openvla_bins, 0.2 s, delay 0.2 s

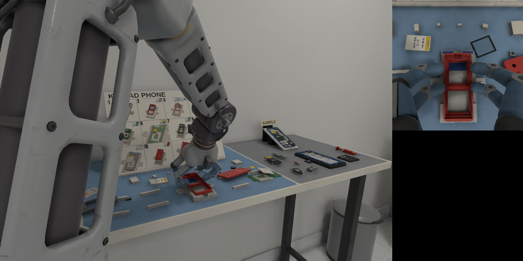R -10 136 688, -20 72 67, 91 -12 40, 39, tips 18 -28 130, 18 28 131, -18 30 131, -18 -30 131. Base. Camera 323, 0 -97 -23

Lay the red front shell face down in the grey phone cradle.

128 128 128 127 128 129 79 128 128 128 128 128 128 128 127 127 128 129 127 128 128 128
